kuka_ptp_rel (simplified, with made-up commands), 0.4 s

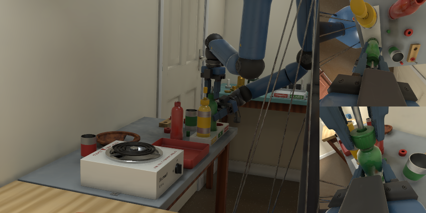R joints -9 -14 76 82 -59 -111, 350 21 91, 26 90 -35, 96 -27 1, 51. L joints -36 -3 111 0 -107 122, 349 19 182, 0 0 -100, 100 -8 0, 34. Torso joints 845. Base. Camera -582 1660 521, 58 -79 -21, -80 -60 2

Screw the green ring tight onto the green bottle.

R: GRIP(40.9)
L: PTP_REL {A1 0.00, A2 0.04, A3 -0.12, A4 0.00, A5 0.08, A6 -46.81}
L: GRIP(28.5)
